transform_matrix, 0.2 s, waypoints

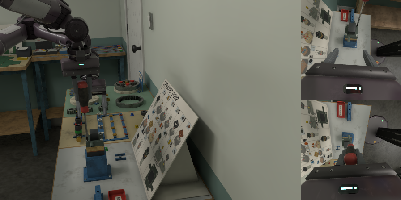R 439 31 297, 0 0 -100, -98 -22 0, 29. L 453 159 187, 3 -57 -82, -100 -6 1, 78. Base. Camera 539 -1042 646, 10 94 -33, 99 -11 -3
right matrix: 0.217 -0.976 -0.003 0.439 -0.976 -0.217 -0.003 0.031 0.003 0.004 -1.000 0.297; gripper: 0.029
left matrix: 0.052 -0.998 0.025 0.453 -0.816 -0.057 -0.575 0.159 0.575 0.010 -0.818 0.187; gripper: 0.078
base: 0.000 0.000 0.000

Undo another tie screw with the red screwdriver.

right matrix: 0.670 -0.743 -0.002 0.439 -0.743 -0.670 -0.006 0.031 0.003 0.005 -1.000 0.294; gripper: 0.000
left matrix: 0.053 -0.998 0.025 0.453 -0.816 -0.057 -0.575 0.159 0.576 0.010 -0.818 0.187
